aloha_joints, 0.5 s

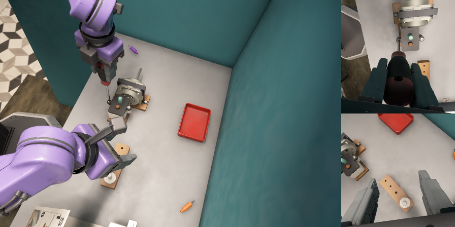R joints 102 61 88 101 79 73 -24, 590 -211 228, 42 40 -81, 69 -72 0, 60. L joints 120 8 70 74 -25 -103 -27, 520 -16 230, 0 0 -100, 88 -47 0, 33. Torso joints 748. Camera 640 -404 788, 9 46 -88, 99 6 13
[2.094, 0.138, 1.223, 1.286, -0.434, -1.800, -0.465, 0.35, 1.788, 1.073, 1.542, 1.770, 1.386, 1.279, -0.421, 0.64, 0.748]

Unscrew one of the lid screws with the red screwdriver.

[2.266, 0.035, 0.959, 1.268, -0.232, -1.627, 0.480, 0.01, 1.788, 1.071, 1.542, 1.770, 1.385, 1.279, -0.420, 0.64, 0.748]
